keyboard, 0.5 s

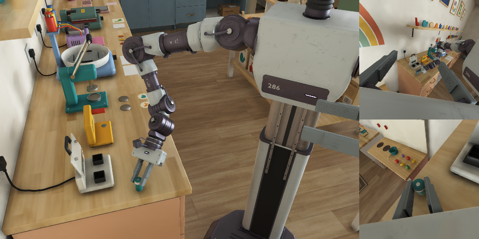R -152 798 677, -37 60 -71, -89 0 46, 24. L 236 311 407, -84 7 53, 53 11 84, 104. Camera 1733, 0 61 80, 100 0 0

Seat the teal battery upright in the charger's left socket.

R> a45 r74 w9 e7 x24
